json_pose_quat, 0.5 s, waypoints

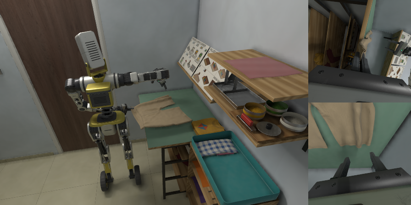R 361 -582 962, 15 -37 -91, 93 36 1, 61. L 278 -223 792, 27 -93 -24, 1 -25 97, 3. Base. Camera -1294 -234 1826, 84 -12 -53, -17 -98 -5
{"right": {"position": [0.361, -0.582, 0.962], "rotation": [0.173, 0.552, 0.808, -0.114], "gripper": 0.061}, "left": {"position": [0.278, -0.223, 0.792], "rotation": [0.606, 0.784, 0.089, 0.105], "gripper": 0.003}, "base": [0.000, 0.000, 0.000]}

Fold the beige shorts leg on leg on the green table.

{"right": {"position": [0.331, -0.602, 0.962], "rotation": [0.166, 0.577, 0.791, -0.119]}, "left": {"position": [0.270, -0.239, 0.792], "rotation": [0.609, 0.786, 0.065, 0.088], "gripper": 0.005}, "base": [-0.003, 0.000, 0.045]}
